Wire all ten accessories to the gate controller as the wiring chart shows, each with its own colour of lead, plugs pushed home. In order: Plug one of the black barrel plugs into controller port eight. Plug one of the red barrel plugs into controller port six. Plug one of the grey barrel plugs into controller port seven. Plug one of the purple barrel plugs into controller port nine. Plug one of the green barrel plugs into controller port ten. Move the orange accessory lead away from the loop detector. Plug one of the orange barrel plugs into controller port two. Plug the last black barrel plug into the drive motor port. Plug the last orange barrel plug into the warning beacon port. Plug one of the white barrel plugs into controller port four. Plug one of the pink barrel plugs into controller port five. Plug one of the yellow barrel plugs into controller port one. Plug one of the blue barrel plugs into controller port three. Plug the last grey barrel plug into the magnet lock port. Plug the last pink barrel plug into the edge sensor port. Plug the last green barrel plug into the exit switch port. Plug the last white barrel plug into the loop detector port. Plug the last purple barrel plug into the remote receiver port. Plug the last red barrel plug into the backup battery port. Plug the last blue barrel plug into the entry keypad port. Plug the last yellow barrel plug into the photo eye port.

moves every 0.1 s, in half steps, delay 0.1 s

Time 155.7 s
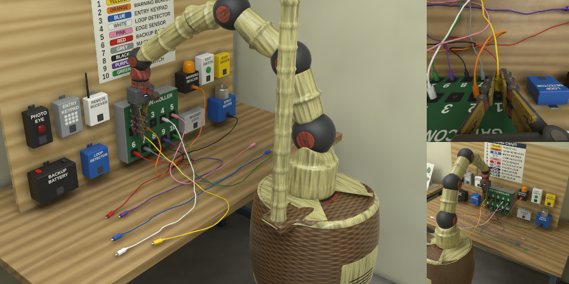C525 R432690693494600505435500424012e515570639

R495498507
R495496505
R495494505
R497492505
R495494509
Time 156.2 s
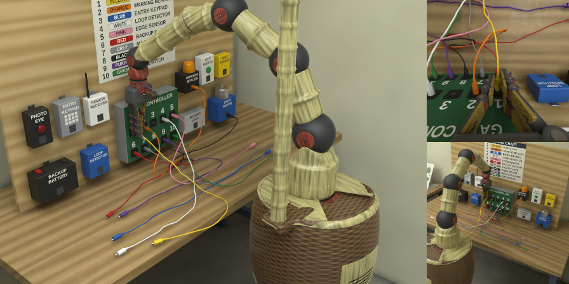C525 R430690695494600504435500424012e513572641

R493492509
R492492511502500502500
R490492512
R488492514
hold
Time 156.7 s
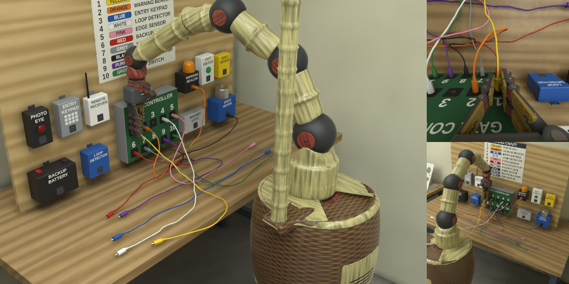C525 R429690696495600504436500423012e511573642

hold
R497494505
R500496502
R504496499
R508496497
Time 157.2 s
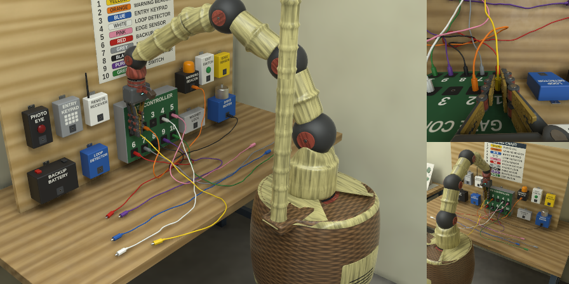C525 R429690696494600504436500423012e511574642

R508496497
hold
R508496497
hold
hold
R504496499500500500500
